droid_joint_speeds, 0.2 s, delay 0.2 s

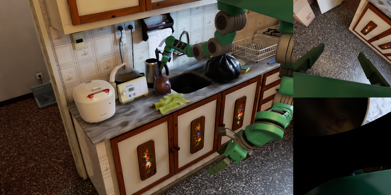R joints 76 24 28 37 47 -92 -31, 235 -839 130, 36 -13 -92, -33 -94 0, 29. L joints 42 -48 53 110 85 -132 157, 322 339 272, 45 -37 -81, -67 -74 -3, 104. Torso joints 423. Base. Camera 653 944 930, -14 -86 -50, -98 20 -7

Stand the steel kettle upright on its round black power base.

[0.00, 0.02, -0.05, -0.03, -0.03, 0.08, -0.05, 1.00, 0.00, 0.00, 0.00, 0.00, 0.00, 0.00, 0.00, 0.00, 0.000, 0.000, 0.000, 0.00]
